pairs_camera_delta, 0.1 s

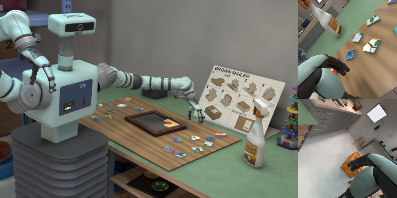R -325 -42 1230, -5 95 32, 79 23 -57, 81, tips 13 -10 103, 18 89 104, 3 90 105. L 253 116 2209, -5 95 32, -70 -26 67, 61, tips 13 -3 104, 18 -76 105, 4 -77 105. Base. Camera 874, 5 -95 -32

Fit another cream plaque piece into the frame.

R: position x=+0 y=+0 z=+0 rotation rx=+0.1 ry=+0.0 rz=+0.0 | L: position x=+14 y=+3 z=-6 rotation rx=+0.5 ry=-8.4 rz=-3.3 grip=-1 thumb thumb_x=+0 thumb_y=+0 thumb_z=+0 index index_x=+0 index_y=+0 index_z=+0 middle middle_x=+0 middle_y=+0 middle_z=+0 | base forward=+0 left=+0 turn_left=+0.0
